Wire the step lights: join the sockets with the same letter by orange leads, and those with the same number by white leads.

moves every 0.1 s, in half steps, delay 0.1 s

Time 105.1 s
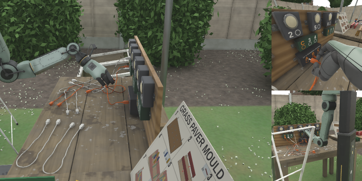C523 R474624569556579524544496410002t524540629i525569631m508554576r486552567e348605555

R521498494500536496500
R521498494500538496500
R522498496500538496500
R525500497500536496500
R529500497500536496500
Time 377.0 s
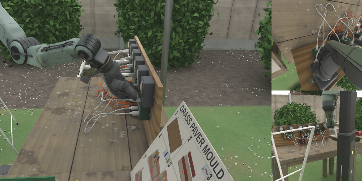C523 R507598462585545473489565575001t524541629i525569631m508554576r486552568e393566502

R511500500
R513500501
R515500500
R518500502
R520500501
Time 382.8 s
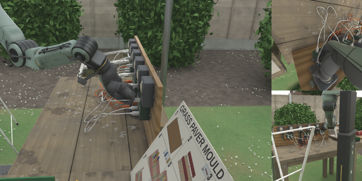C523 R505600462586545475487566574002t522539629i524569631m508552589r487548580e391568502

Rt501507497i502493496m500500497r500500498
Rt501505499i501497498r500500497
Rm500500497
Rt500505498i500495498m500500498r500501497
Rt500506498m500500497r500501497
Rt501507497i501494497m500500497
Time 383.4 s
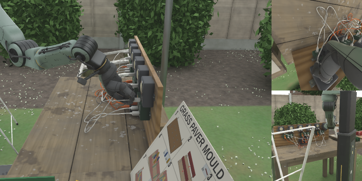C523 R505600462586545475487566574002t522539628i525568631m508553586r487549576e391568502

Rt501508497i501493497m500500497r500501497
Ri501492496m500500497
Rt501509497
Rt501510496i502491495m500500498r500500499
hold
Rt501511496i502490495
Rt501511495i502489494
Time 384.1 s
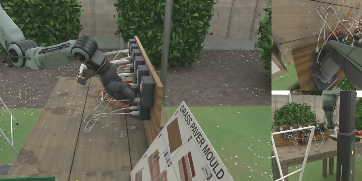C523 R504600462586545475487566574002t522539629i525568631m508553580r487550572e391568502

R504496499t501512495m500500501
R506494498t501513494i502488493r500500501
R507494497i502487493
R508496499t501514493
R509498501
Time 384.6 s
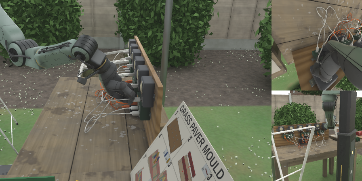C523 R505599462586545475487566574002t522540629i524568631m508553581r487550573e392567502

R509500501t502515493i503486492r500500499
R509500501
hold
Rt502516493i502484491m500500499
hold
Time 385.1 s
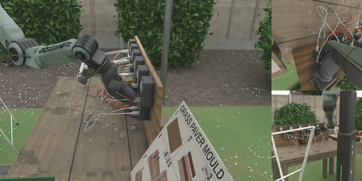C523 R505599462586545475488566574001t523540628i526569631m508553581r487550572e392567502

Rt502517492i502483490r500500499
hold
Rt502519490i504482489m500501499
R509498501
Rt502520490i504481488
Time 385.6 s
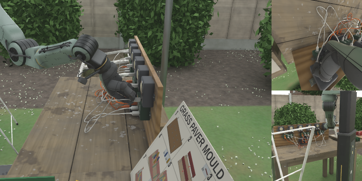C523 R505599462586545475487566574002t522540629i524569631m508553580r487550571e392567502

R513498501
hold
R516498502t502521489i504479488m500500499r500501499
R518498502
Rt503522488i505478486r500501498
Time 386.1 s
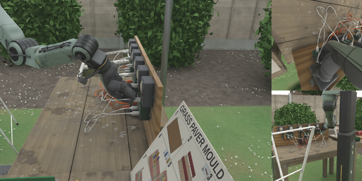C523 R505599462586545475487566574002t523540628i525569631m508554579r487551570e393566501

hold
Rt503523488i504477485m500500499
hold
Rt503524487i505476484m500500498
Rt503525486i505476483
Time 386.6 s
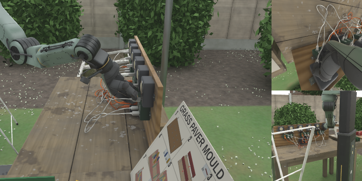C523 R507599462586545475487566574001t522540629i525569632m508554578r486551569e393566502

hold
R504502500t503526485i505475482r500500499
hold
R507502502
R509502501
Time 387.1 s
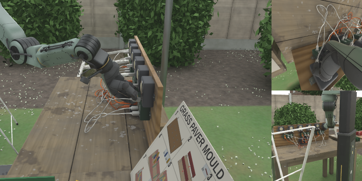C523 R507599462586545475487566574001t522541628i525569632m508554577r487551568e393565501

hold
R511502500
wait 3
R513502501
hold
R515502500
hold
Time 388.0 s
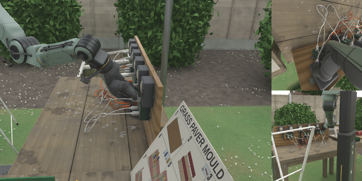C523 R507599462586545475487566574001t522541628i525569632m508554577r487551568e394565501

R518502502
hold
hold
R511502500
R506502500
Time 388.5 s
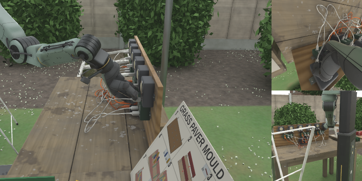C523 R507599462586545475487566574001t522541628i525569632m508554577r487551568e394565501

R500502500
R496502500
hold
Rt503523488i504477485m500501498r500501499
R498502501t503519490i504481488m500501497r500501498
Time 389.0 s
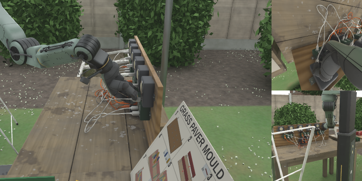C523 R507599462586545475488566574001t522541629i525569632m508554576r486551568e393566502

Rt502515493i503484491
Rt502513494i502486492r500501499
Rt502510496i502491494m500499503r500499502
Rt501503498i501499497m500500508r500496507
Rt501498500i500505499m500499511r500495510
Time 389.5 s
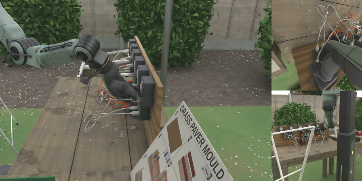C523 R507599462586545475487566574002t522540629i524569632m508554577r487551568e393566501

Ri500506499r500498510
Rt500497501i499505499m499500507r500500507
Rt500498500m499499506r500501504
Rt500499500i499500500
Ri500499500m500500502
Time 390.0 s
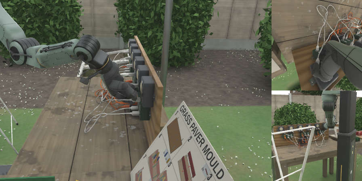C523 R507599462586545475487566574007t522538629i523576631m508552589r487549579e393566501

R498500501
hold
R494502500
R489504500
R487504501
R487502501
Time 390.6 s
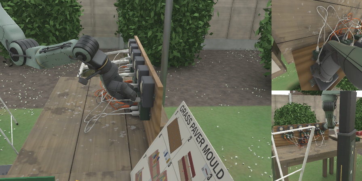C523 R505600462586545475487566574007t522538629i524575631m508553589r487549579e391568502

hold
hold
hold
R501500502t500503500i500496500
R501500504t500504500i501495500
R500500504t500504500i501495500
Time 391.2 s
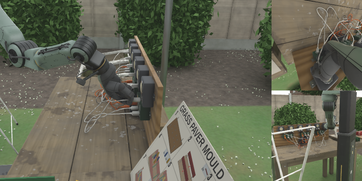C523 R504600462586545475487566574006t522538629i524575631m508553589r487549579e391569502

R500500504t500498500i501495500
Ri500495500
Rt500503498i500496498
Rt501516493i502488492m500499497r500500497
R500500500t503525487i504480486m500500496
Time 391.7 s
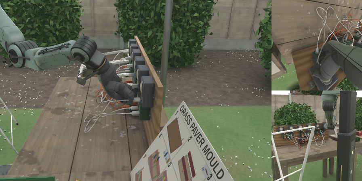C523 R504600463586545475487566574003t522539629i524568631m508553589r487549579e391569502

Rt504527485i506477484r500500496
Rt504527484m500500496r500500497
Rt504527484i505476483m500500496r500500497
Rt504528484r500500497
Rm500500496r500501497
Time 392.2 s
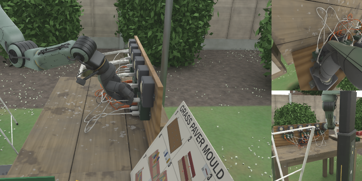C523 R504600463586545475488566574002t523540629i524569631m508553584r487549574e390569503

hold
Ri505474482m500500496r500501497
R504498499
R505494496m500501497r500501497
R507494497
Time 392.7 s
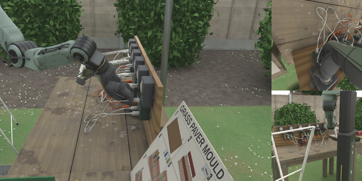C523 R504600462586545475488566574001t523541629i525569633m508553578r487550570e390569502

R510496498
Rt504527483i505473480m500500499r500501499
R511496500
hold
hold
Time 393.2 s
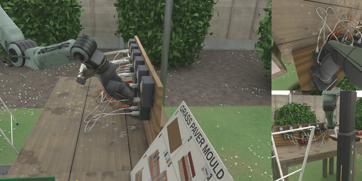C523 R504600462585546475487565574001t522541629i525570633m508554576r486551568e391568502

R512494497
R514492497
R514492497
R514492499
R514496499
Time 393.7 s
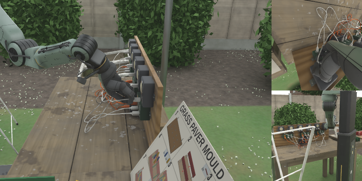C523 R505599461585545475487566574001t523541629i525569632m508554576r486552568e392567501

R515498500
R513498501
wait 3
R516498502
hold
R518498502
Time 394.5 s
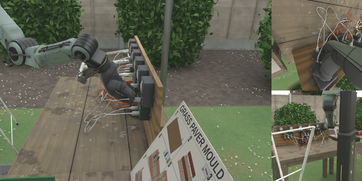C523 R505598461585546475487565574001t523541629i525569632m508554576r486552568e392567501

R520498503
hold
hold
R520500503
hold
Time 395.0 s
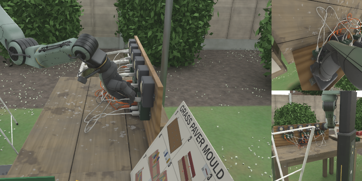C523 R505598461585546475487565574001t524541629i525569632m508554576r486552568e392566501

R523500504
hold
R523500504
R519500503
hold
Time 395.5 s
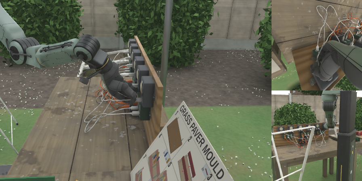C523 R506599462585545475487566574001t525541629i525569632m508554576r486552568e393566501

hold
R512496502
R505496502
R501496502
R496496501
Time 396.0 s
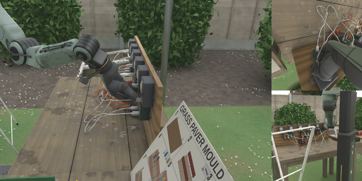C523 R506599462586545475487566574001t525541630i525569632m508554576r486552568e392566502

R496496501
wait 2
Rt501525485i505477484m500500501r500500501
Rt499512492i502491492m500499506r500498505
Rt498496498i499508497m500501509r500497508
Rt497488500i498514498m500499511r500499507
Rt498486502i498516500m500500508r500499507
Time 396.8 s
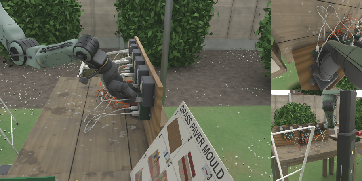C523 R506599462586545475487566574001t524541629i525570630m508553581r487550572e392567502

Rt499490502i499510501m500499505r500499505
Rt500497499i500502500
Rt500501498i500499500
R494496502
R487490505
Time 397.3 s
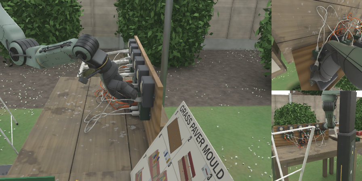C523 R506599462586545475487566574020t522529629i523583630m508552589r487548580e392567502

R477482507
R467472509
R454466508
R436458506
R420456499
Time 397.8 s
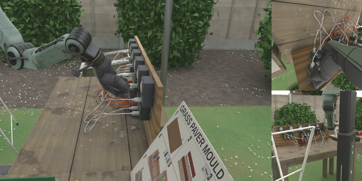C523 R496592464586545475487566574019t522529628i523583630m508552589r487548580e386574503

R415458493
R412462485
R411466481
R414470478
R421472480
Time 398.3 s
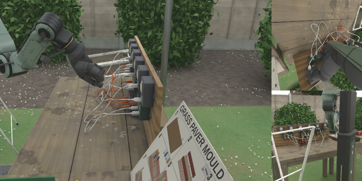C523 R472581461586545474488566574019t522529628i523583630m508552589r487548580e375582501

R434476481
R451484485
R470492490
R487496494
hold
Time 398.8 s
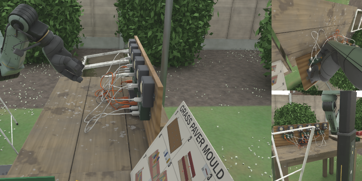C523 R458576457586545475488566574019t522529628i523583630m508552589r487548580e370583498

hold
hold
hold
hold
hold
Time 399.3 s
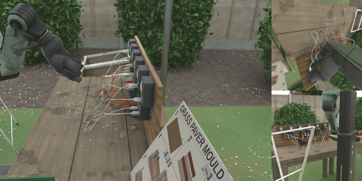C523 R458576457586545475487566574019t522529628i523583630m508552589r487548580e370583498

hold
hold
hold
hold
hold
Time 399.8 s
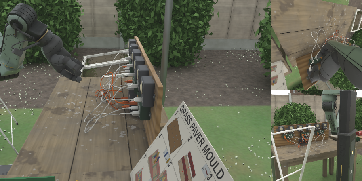C523 R458576457586545475487566574019t522529628i523583630m508552589r487548580e370583498

done
